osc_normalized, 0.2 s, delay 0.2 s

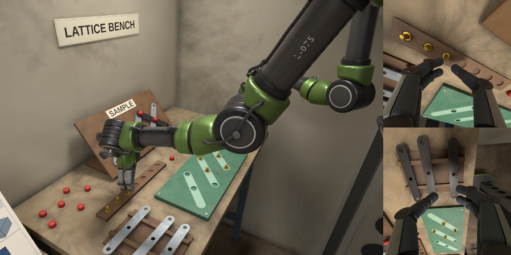R 372 -370 119, -1 0 -100, -100 -2 1, 34, tips 0 -26 145, 12 25 146, -12 25 146. L 580 203 41, -1 -1 -100, 39 -92 1, 14, tips 0 16 146, 12 -16 147, -12 -14 147. Base. Camera 119 702 613, 39 -79 -47, -88 -46 5

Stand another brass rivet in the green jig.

[0.000, 0.000, 0.000, 0.000, 0.000, 0.000, 0.46, 0.000, 0.000, 0.000, 0.000, 0.000, 0.000, 0.000, 0.000, 0.000, 0.002, -0.002, -0.001, 0.000, 0.000, 0.000, 0.76, 0.000, 0.000, 0.000, 0.000, 0.000, 0.000, 0.000, 0.000, 0.000, 0.000, 0.000, 0.000]
